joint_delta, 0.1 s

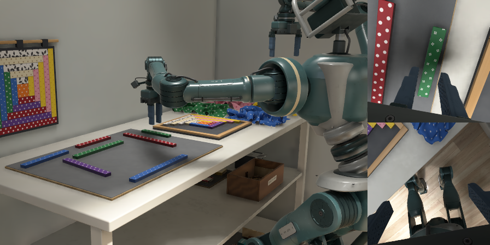R joints 140 21 -98 92 -43 99 -109, 349 -47 312, 0 0 -100, 0 -100 0, 110. L joints 80 70 -70 86 -94 100 42, 466 452 64, 0 -1 -100, 45 -89 1, 30. Torso joints 258. Base. Camera -986 1066 419, 87 -44 -22, -45 -89 1

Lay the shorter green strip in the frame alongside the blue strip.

L476497492502493474509500 B500500500
